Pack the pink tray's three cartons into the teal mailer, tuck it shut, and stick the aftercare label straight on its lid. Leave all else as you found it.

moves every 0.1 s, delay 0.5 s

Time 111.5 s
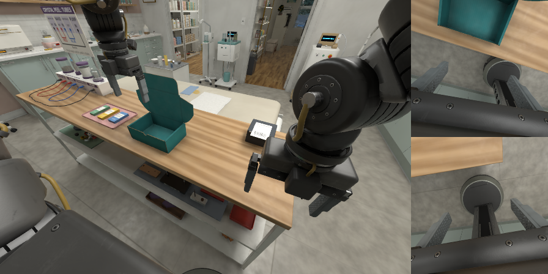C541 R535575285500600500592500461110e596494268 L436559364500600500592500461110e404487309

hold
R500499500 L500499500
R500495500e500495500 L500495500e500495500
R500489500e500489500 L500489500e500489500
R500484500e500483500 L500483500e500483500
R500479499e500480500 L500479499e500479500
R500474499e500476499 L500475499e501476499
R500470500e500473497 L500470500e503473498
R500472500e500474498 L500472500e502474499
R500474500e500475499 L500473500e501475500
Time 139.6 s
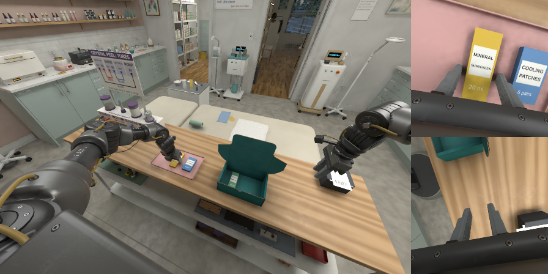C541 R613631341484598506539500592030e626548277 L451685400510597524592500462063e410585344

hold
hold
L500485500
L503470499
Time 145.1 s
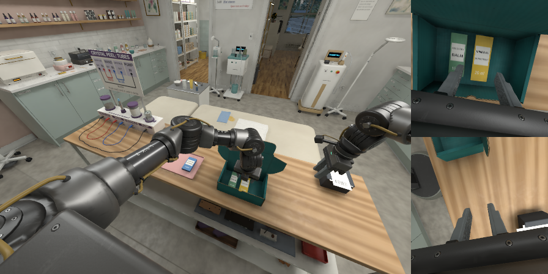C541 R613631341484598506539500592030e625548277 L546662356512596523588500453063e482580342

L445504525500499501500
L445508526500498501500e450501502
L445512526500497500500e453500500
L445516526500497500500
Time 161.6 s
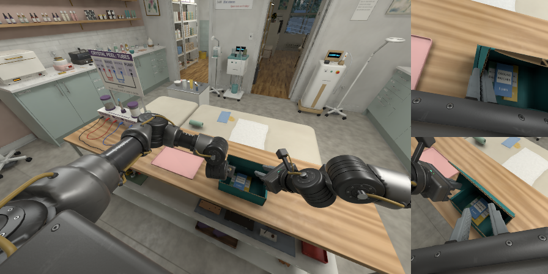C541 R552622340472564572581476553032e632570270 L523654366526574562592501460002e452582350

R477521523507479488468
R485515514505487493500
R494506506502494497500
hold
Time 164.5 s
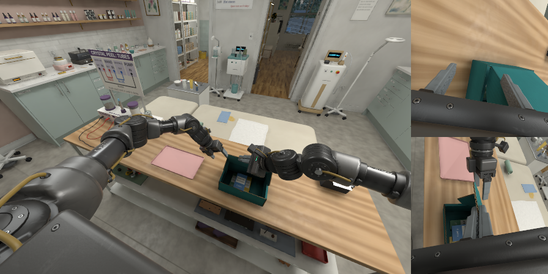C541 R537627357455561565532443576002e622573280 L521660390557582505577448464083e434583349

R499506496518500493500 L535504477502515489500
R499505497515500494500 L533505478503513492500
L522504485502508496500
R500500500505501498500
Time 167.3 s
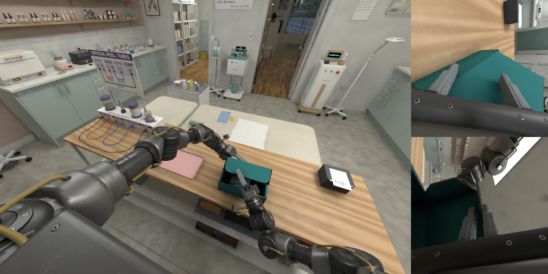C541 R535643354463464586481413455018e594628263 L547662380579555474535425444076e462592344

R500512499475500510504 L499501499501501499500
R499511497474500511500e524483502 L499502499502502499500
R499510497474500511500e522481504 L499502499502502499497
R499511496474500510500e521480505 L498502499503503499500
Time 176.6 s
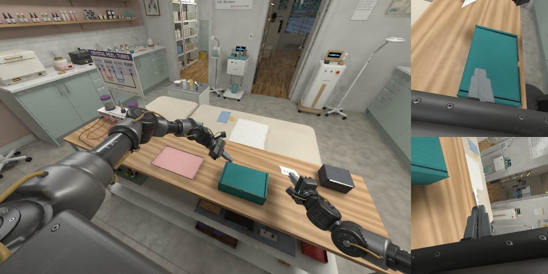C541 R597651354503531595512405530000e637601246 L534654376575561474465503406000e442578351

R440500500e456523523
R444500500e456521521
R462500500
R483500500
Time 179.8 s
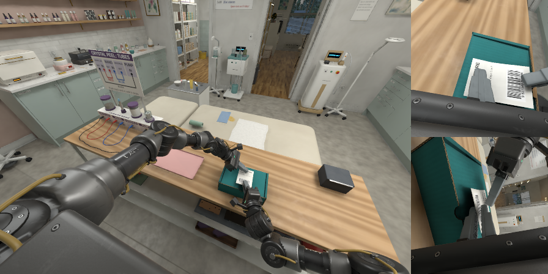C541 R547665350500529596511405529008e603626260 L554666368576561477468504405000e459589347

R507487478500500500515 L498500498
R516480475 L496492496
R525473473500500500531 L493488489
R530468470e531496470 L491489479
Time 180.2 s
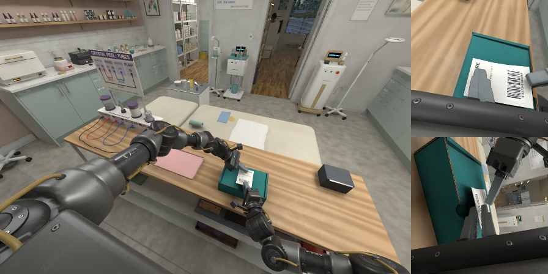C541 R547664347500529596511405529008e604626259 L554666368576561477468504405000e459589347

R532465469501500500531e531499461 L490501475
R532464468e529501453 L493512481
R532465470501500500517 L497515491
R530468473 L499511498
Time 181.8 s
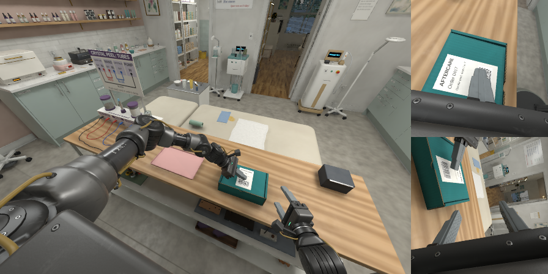C541 R570637320500529596511405529070e628621232 L548663354575562477468503405000e446584349

L499491500
L496477502500500501516
L487464507
L474463510500500500535
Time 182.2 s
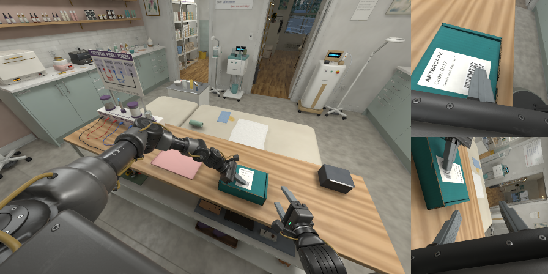C541 R570637320500529596511405529070e628621232 L547667351576561477468504405000e445587349

L463465514
L458467516499500500531e461472502
L456471518e462472500
L457472517500501500521
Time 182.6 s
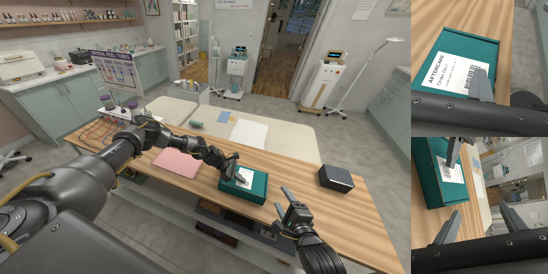C541 R570637320500529596511405529070e628621232 L546661351575562477468503405002e443585349

L459474516500501500500
L464475514
L477484508
hold
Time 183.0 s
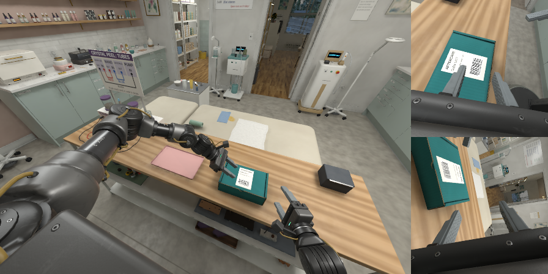C541 R570637320500529596511405529070e628621232 L532649356575562477469503405054e430575351

hold
hold
hold
hold
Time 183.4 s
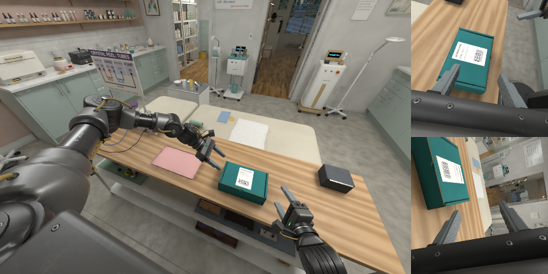C541 R570637320500529596511405529070e628621232 L517639362575561477468503405070e416566349

L499500500
hold
hold
hold
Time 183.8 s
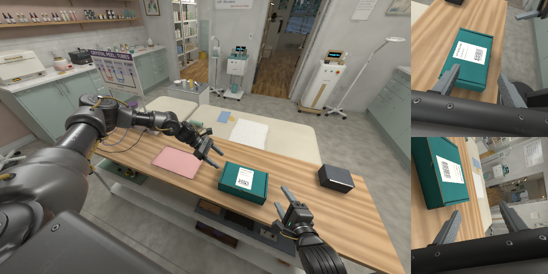C541 R570637320500529596511405529070e628621232 L516638362575562476468503405070e414565349

hold
hold
hold
hold
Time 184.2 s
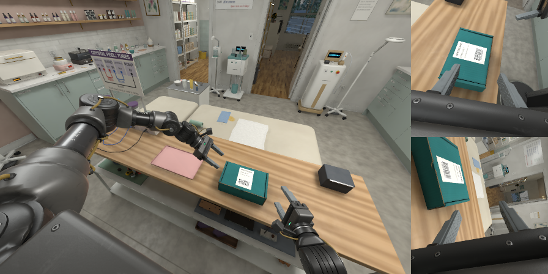C541 R570637320500529596511405529070e628621232 L516638362575561476468503405070e415565349

hold
hold
hold
hold
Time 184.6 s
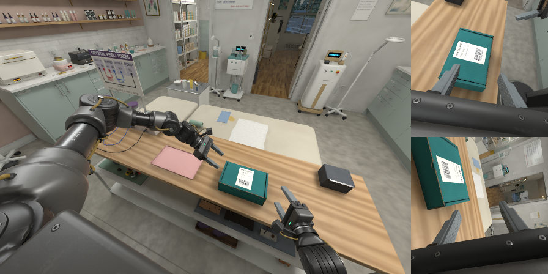C541 R570637320500529596511405529070e628621232 L516638362575561476468503405070e414565349

hold
hold
hold
hold
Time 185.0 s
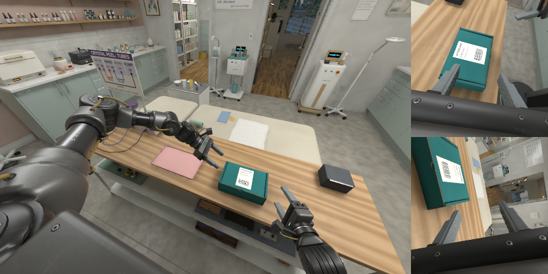C541 R570637320500529596511405529070e628621232 L516638362575561476468503405070e414565349

done
